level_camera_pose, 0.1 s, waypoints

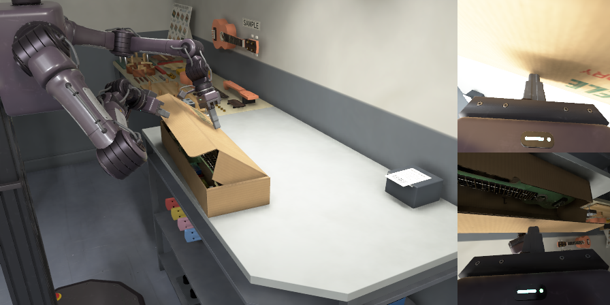R -224 460 1336, 52 58 63, -77 1 64, 0. L -55 534 1414, 31 92 -24, -34 34 88, 0. Base. Camera 683, -1 41 91, 100 2 0
R444615584552558563423501564000 L486633603531592476466534588000 B500500500

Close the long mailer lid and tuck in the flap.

R444615584552556564423501563000 L486634603531592476466534588000
